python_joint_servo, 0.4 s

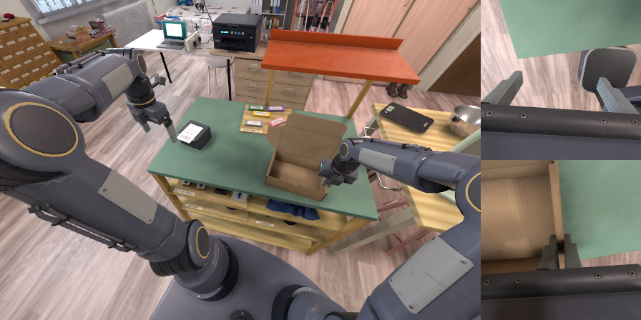R joints -22 36 -10 97 -19 47 20, 496 -121 61, 10 1 -99, 10 -100 -1, 9. L joints 31 -2 -1 91 -17 81 -31, 315 470 241, 0 0 -100, 0 -100 0, 110. Torso joints 463. Base. Camera 40 34 650, 56 27 -79, 43 -90 0
right.servo_j([-0.376, 0.637, -0.182, 1.700, -0.332, 0.816, 0.346])
right.gripper.move(0.009)
left.servo_j([0.537, -0.038, -0.022, 1.581, -0.299, 1.415, -0.540])
left.gripper.move(0.110)
torso.move(0.463)
base.move(0.000, 0.000, 0.000)

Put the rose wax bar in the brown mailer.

right.servo_j([-0.210, 0.579, -0.215, 1.681, -0.318, 0.824, 0.211])
right.gripper.move(0.000)
